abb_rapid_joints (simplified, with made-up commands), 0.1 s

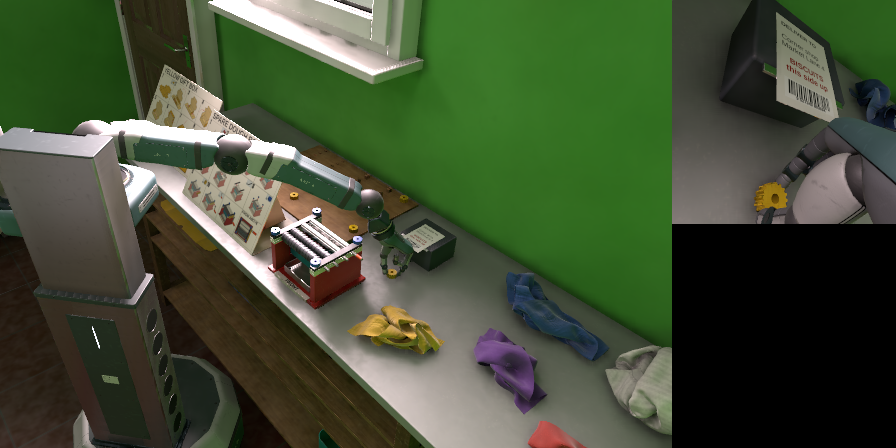R joints 86 85 31 36 -12, 120 -753 879, -13 14 -98, 23 -96 -16, 12, tips 15 28 125, 15 66 126, 7 45 65. Torso joints 747. Base. Camera -1051 -747 1890, 80 11 -59, 15 -99 2
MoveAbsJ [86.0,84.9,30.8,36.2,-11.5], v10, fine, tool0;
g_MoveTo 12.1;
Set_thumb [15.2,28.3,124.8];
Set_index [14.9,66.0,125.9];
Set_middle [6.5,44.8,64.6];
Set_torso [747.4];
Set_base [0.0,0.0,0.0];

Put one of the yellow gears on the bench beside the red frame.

MoveAbsJ [86.0,85.1,30.6,36.3,-11.5], v10, fine, tool0;
g_MoveTo 11.7;
Set_thumb [15.2,27.7,124.8];
Set_index [14.9,67.5,125.9];
Set_middle [6.5,44.8,64.5];
